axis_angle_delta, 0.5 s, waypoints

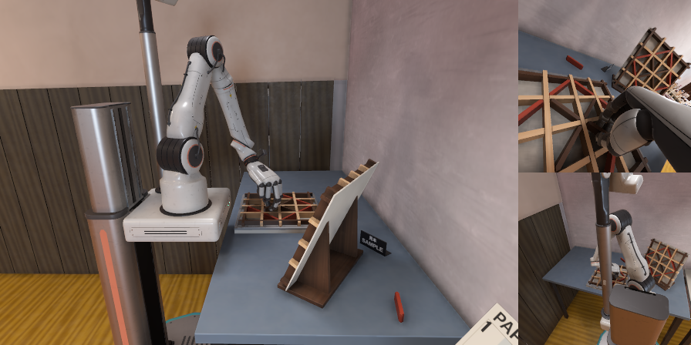R 342 251 56, 4 -5 -100, 71 -71 7, 6, tips 21 52 176, 34 80 178, 8 79 178, -14 61 79, -31 60 72. Base. Camera 355 -892 554, -5 95 -29, 100 4 -3

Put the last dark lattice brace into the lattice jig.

position: 0.0 0.1 1.0; rotation: 0.50 -0.77 0.41 0.1; gripper: 1.0; thumb: 0.0 -0.2 0.0; index: 0.0 0.2 -0.1; middle: 0.0 0.1 0.0; ring: 0.0 0.0 0.0; little: 0.1 -0.1 0.1
base: 0.0 0.0 0.0
